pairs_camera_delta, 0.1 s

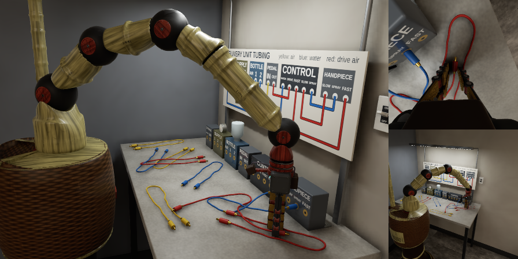R 235 278 885, -1 97 26, -23 25 -94, 24. Base. Camera 516, 2 -97 -26

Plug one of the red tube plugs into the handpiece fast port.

position x=+1 y=+3 z=-2 grip=-24 | base forward=+0 left=+0 turn_left=+0.0
